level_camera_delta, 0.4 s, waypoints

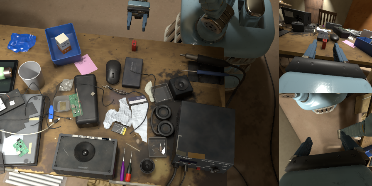R 161 798 1178, 0 100 0, -11 0 -99, 94. L 16 1033 855, -11 2 -99, -99 0 11, 54. Camera 1092, 3 89 46, 100 -3 0

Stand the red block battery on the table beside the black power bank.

R500500499 L500496504500500500500
